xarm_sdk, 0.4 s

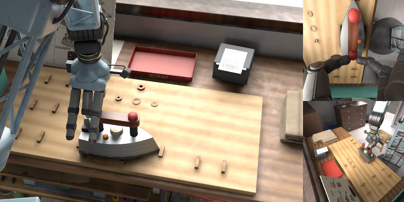R 510 -230 167, -3 1 -100, -96 29 3, 14, tips 0 -20 158, 30 124 157, 0 17 160, -30 124 158. Base. Camera -401 -324 1088, 71 -5 -71, -8 -100 -2
arm.set_servo_cartesian([509.7, -229.6, 166.8, 178.5, 0.0, -106.8])
arm.set_gripper_position(77)
arm.move_thumb(0.0, -19.8, 158.3)
arm.move_index(30.3, 124.3, 157.3)
arm.move_middle(0.0, 17.2, 160.1)
arm.move_ring(-30.3, 123.6, 158.0)
base.move(0.0, 0.0, 0.0)

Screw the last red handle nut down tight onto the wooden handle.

arm.set_servo_cartesian([509.8, -229.0, 157.9, 178.8, 0.3, -132.5])
arm.set_gripper_position(78)
arm.move_thumb(0.0, -19.7, 158.5)
arm.move_index(30.3, 125.1, 156.6)
arm.move_middle(0.0, 17.4, 160.4)
arm.move_ring(-30.3, 124.5, 157.1)
